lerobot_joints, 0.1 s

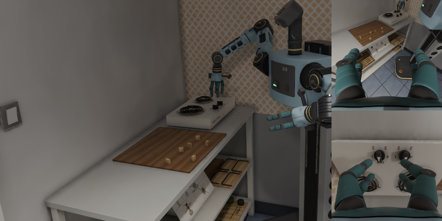R joints 41 138 -72 119 112 -57 -65, 207 -566 152, 4 -5 -100, 68 73 -1, 58, tips 19 -38 131, 19 37 131, -19 37 131, -19 -37 131. L joints 0 68 31 82 -46 115 -165, 359 420 304, 5 -90 -43, -100 -5 -2, 112, tips 19 66 131, 19 -66 131, -19 -66 131, -19 66 131. Torso joints 684. Base. Camera 1090 1534 775, -24 -92 -30, -96 28 -9
{"right_j1.pos": 41.4, "right_j2.pos": 137.5, "right_j3.pos": -71.8, "right_j4.pos": 118.8, "right_j5.pos": 111.9, "right_j6.pos": -56.7, "right_j7.pos": -65.3, "right_grip.pos": 52, "right_thumb_x.pos": 19.1, "right_thumb_y.pos": -37.7, "right_thumb_z.pos": 131.4, "right_index_x.pos": 18.6, "right_index_y.pos": 36.6, "right_index_z.pos": 131.0, "right_middle_x.pos": -18.6, "right_middle_y.pos": 37.2, "right_middle_z.pos": 131.2, "right_ring_x.pos": -18.6, "right_ring_y.pos": -37.2, "right_ring_z.pos": 131.3, "left_j1.pos": -0.3, "left_j2.pos": 68.1, "left_j3.pos": 31.1, "left_j4.pos": 81.7, "left_j5.pos": -46.3, "left_j6.pos": 115.4, "left_j7.pos": -164.7, "left_grip.pos": 100, "left_thumb_x.pos": 18.6, "left_thumb_y.pos": 66.1, "left_thumb_z.pos": 131.0, "left_index_x.pos": 18.6, "left_index_y.pos": -66.1, "left_index_z.pos": 131.0, "left_middle_x.pos": -18.6, "left_middle_y.pos": -66.1, "left_middle_z.pos": 131.0, "left_ring_x.pos": -18.6, "left_ring_y.pos": 66.1, "left_ring_z.pos": 131.0, "t1.pos": 684.3, "forward.pos": 0.0, "left.pos": 0.0, "turn_left.pos": 0.0}

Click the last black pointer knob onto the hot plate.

{"right_j1.pos": 40.8, "right_j2.pos": 138.7, "right_j3.pos": -61.3, "right_j4.pos": 126.2, "right_j5.pos": 106.2, "right_j6.pos": -56.7, "right_j7.pos": -51.5, "right_grip.pos": 53, "right_thumb_x.pos": 19.0, "right_thumb_y.pos": -38.6, "right_thumb_z.pos": 130.9, "right_index_x.pos": 18.6, "right_index_y.pos": 37.0, "right_index_z.pos": 130.9, "right_middle_x.pos": -18.6, "right_middle_y.pos": 37.6, "right_middle_z.pos": 130.8, "right_ring_x.pos": -18.6, "right_ring_y.pos": -38.7, "right_ring_z.pos": 130.8, "left_j1.pos": -0.3, "left_j2.pos": 68.0, "left_j3.pos": 31.2, "left_j4.pos": 81.7, "left_j5.pos": -46.4, "left_j6.pos": 115.4, "left_j7.pos": -164.7, "left_grip.pos": 100, "left_thumb_x.pos": 18.6, "left_thumb_y.pos": 66.1, "left_thumb_z.pos": 131.0, "left_index_x.pos": 18.6, "left_index_y.pos": -66.2, "left_index_z.pos": 131.0, "left_middle_x.pos": -18.6, "left_middle_y.pos": -66.2, "left_middle_z.pos": 131.0, "left_ring_x.pos": -18.6, "left_ring_y.pos": 66.2, "left_ring_z.pos": 131.0, "t1.pos": 684.5, "forward.pos": -0.1, "left.pos": -0.1, "turn_left.pos": 0.0}
